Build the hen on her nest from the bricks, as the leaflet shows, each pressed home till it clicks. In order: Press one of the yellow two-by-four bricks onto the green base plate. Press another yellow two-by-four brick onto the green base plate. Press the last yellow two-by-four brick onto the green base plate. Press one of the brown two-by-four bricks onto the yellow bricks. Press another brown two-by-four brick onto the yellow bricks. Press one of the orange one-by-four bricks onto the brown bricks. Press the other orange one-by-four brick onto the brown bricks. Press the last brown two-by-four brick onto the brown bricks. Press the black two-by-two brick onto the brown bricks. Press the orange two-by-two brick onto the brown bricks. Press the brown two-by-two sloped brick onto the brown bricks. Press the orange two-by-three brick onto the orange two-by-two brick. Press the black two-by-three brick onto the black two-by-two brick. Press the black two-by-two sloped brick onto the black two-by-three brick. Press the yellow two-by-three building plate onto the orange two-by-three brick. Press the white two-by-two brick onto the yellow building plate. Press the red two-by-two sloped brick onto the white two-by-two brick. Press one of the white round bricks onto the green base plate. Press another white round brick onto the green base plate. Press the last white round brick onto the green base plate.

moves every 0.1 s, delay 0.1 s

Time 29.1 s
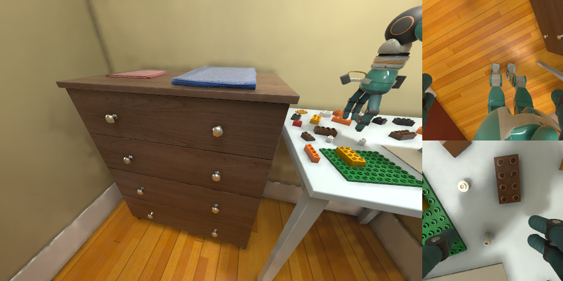C532 R612545356500600499545501590078t500452645i512547647m488547647e632486280 L433467243500600500570500572126t500575645i512426647m488426647e394438186 E454532

R495500566501504500500
R495503556
R495505547501502499500e463494544
R496508537e466494536
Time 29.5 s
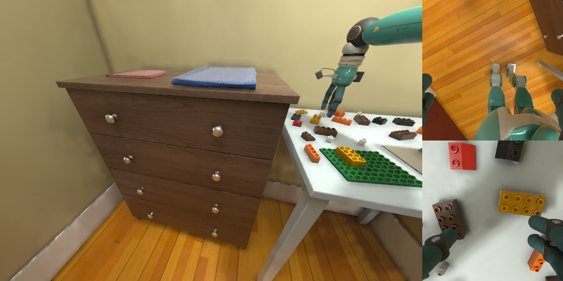C532 R610545381499600499549501587078t500452645i512547647m488547647e617483305 L433467243500600500570500572126t500575645i512426647m488426647e394438186 E454532

R499512524e475500523
R500514512e485505512
hold
R500502501
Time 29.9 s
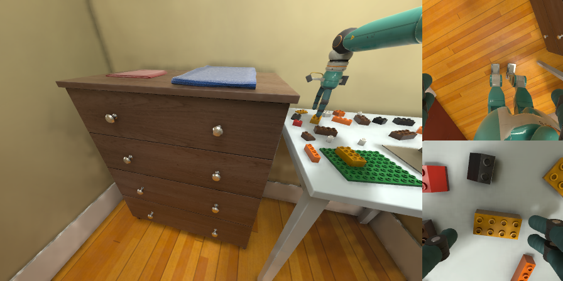C532 R610550390500600499550501587078t500452645i512547647m488547647e606483316 L433467243500600500570500572126t500575645i512426647m488426647e394438187 E454532

hold
hold
R503508500500501500500
R506515500
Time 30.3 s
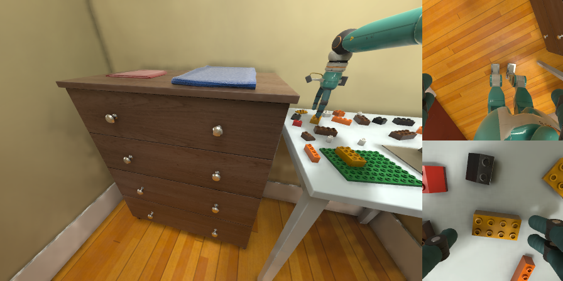C532 R610550391500600500550500587078t500452645i512547647m488547647e605483316 L433467243500600500570500572126t500575645i512426647m488426647e394438187 E454532

R504518500500501500500
R501515501
R500509500
hold
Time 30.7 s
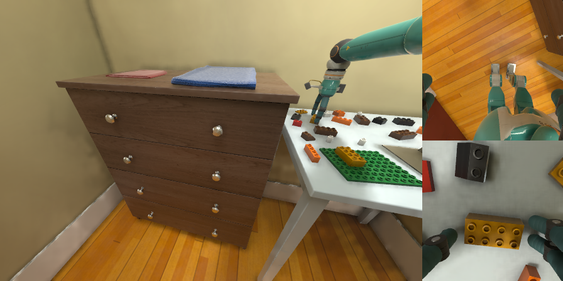C532 R611557391500600500551500586078t500452645i512547647m488547647e603487317 L433467243500600500570500572126t500575645i512426647m488426647e394438187 E454532

R500501500
Rt500505500i500496500m500496500
Rt500513500i500488500m500488500
Rt500512500i500488500m500488500
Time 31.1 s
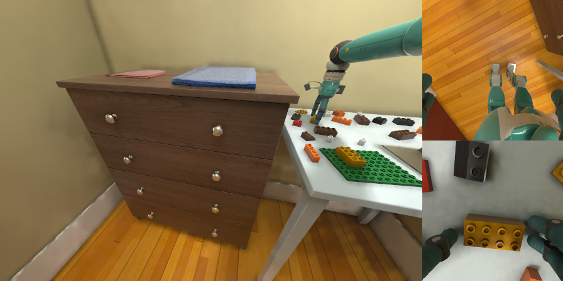C532 R611557391500600500551500586074t500454645i512545647m488545647e603487317 L433467243500600500570500572126t500575645i512426647m488426647e394438187 E454532

Rt500501500i500499500m500499500
Rt500508499i500493500m500495500
Rt500521495i500483497m500486497
Rt500533490i500474494m500476494
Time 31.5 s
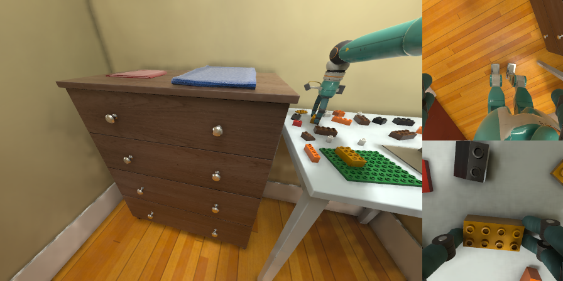C532 R611557391500600500551500586061t500461645i512540647m488538647e603487317 L433467243500600500570500572126t500575645i512426647m488426647e394438187 E454532

Ri500474494m500477495
Rt500534489i500471493m500474494
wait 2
R500489498
R500480494501502500500
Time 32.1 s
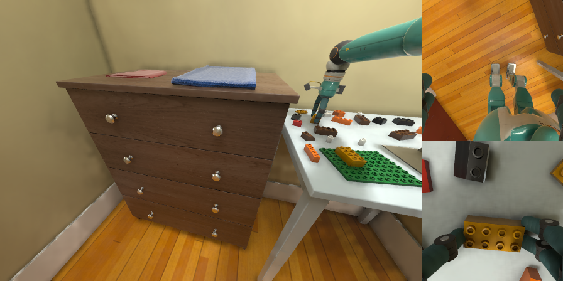C532 R611557390500600500551500586058t500463645i512539646m488536646e603487317 L433467243500600500570500572126t500575645i512426647m488426647e394438187 E454532

R499479486501507500500
R498484477500515500500
R496488469500525500500e532487470
R494491464500534500500e531491468
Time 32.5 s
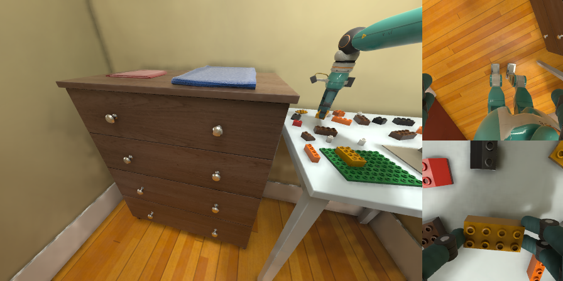C532 R610548382500600501568499573057t500463645i512539646m488536646e616479307 L433467243500600500570500572126t500575645i512426647m488426647e394438187 E454532

R495494462499540501500e527494468 Le500500499
R495495464500542501500e523495469
R495498465500543500500e519499472
R494497467500543500500e516502473
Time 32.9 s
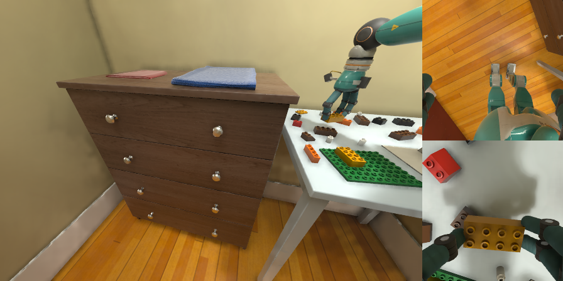C532 R608547367500600501596500529057t500463645i512539646m488536646e625478296 L433467243500600500570500572126t500575645i512426647m488426647e394439186 E454532

R495498467499544500500
R495497468500545501500
R495498467500545500500
R494498467499544500500
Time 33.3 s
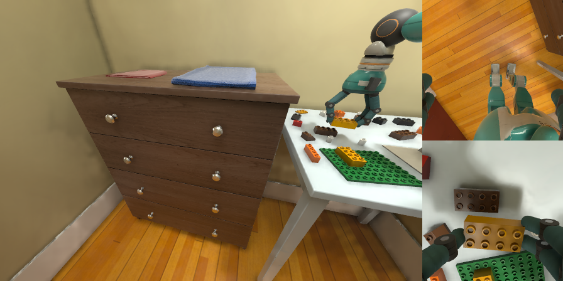C532 R605546353500600501594500465057t500463645i512539646m488536646e631478284 L433467243500600500570500572126t500575645i512426647m488426647e394438187 E454532

R494498467499544501500
R494497466500543500500
R494498464500542500500
R493499463500541500500e505510469
